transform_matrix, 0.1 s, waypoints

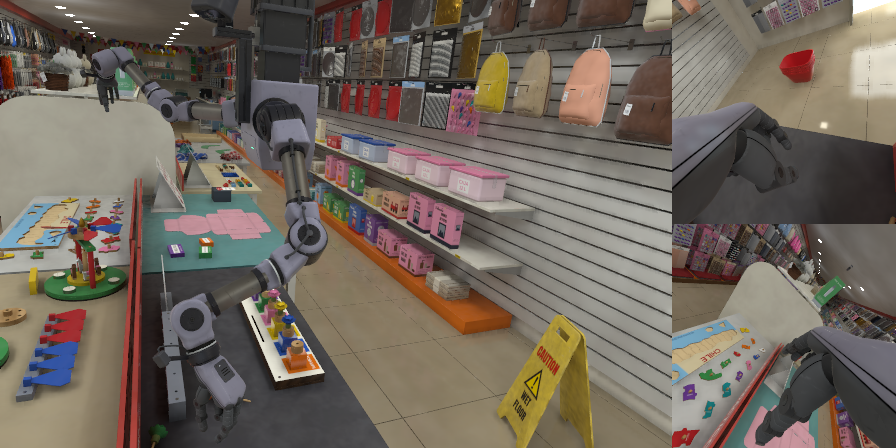R 540 -747 610, -6 -20 -98, 15 -97 19, 96, tips 15 -12 123, 26 105 124, 5 106 125, -16 106 122, -40 102 103. L 275 669 95, 16 -2 -99, 71 -70 13, 13, tips 15 -27 125, 22 -66 125, 5 -44 74, -11 -40 66, -27 -38 60. Base. Camera 365 1407 745, -38 -88 -28, -93 37 8
right matrix: 0.986 0.151 -0.064 0.540 0.136 -0.971 -0.198 -0.747 -0.092 0.187 -0.978 0.610; gripper: 0.096; thumb: 0.015 -0.012 0.123; index: 0.026 0.105 0.124; middle: 0.005 0.106 0.125; ring: -0.016 0.106 0.122; little: -0.040 0.102 0.103
left matrix: 0.689 0.707 0.159 0.275 0.718 -0.695 -0.022 0.669 0.095 0.130 -0.987 0.095; gripper: 0.013; thumb: 0.015 -0.027 0.125; index: 0.022 -0.066 0.125; middle: 0.005 -0.044 0.074; ring: -0.011 -0.040 0.066; little: -0.027 -0.038 0.060
base: 0.000 0.000 0.000

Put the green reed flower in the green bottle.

right matrix: 0.986 0.152 -0.065 0.540 0.137 -0.970 -0.199 -0.746 -0.094 0.187 -0.978 0.610
left matrix: 0.694 0.703 0.156 0.291 0.714 -0.700 -0.020 0.664 0.095 0.126 -0.988 0.100; middle: 0.005 -0.043 0.074
base: 0.001 0.000 0.001
